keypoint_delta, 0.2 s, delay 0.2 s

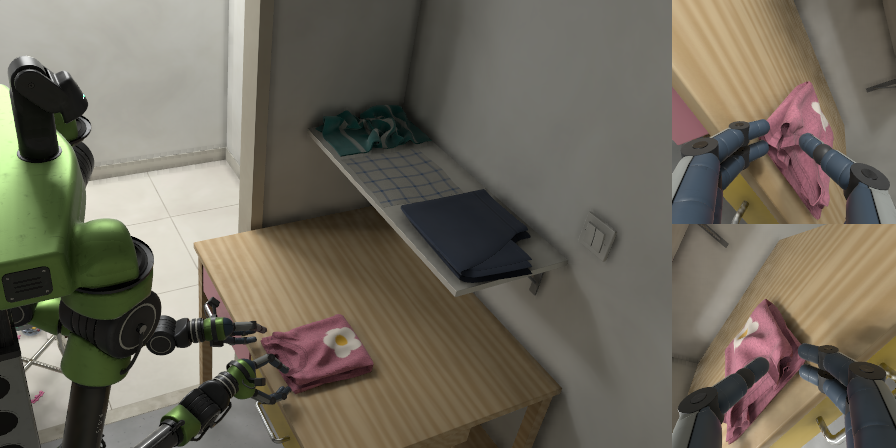R 6 1301 1175, 81 41 42, 5 66 -75, 28, tips 0 -23 146, 12 22 147, -12 22 147. L -72 1302 1328, 81 41 42, 55 -77 -33, 29, tips 0 23 146, 12 -22 146, -12 -22 147. Base. Camera 2104, 6 58 81, 99 -10 0

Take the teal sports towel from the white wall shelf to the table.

R483497488500496503501502496i500500500m500500500 L480496493503497500498504503i500500500m500500500 B500500500
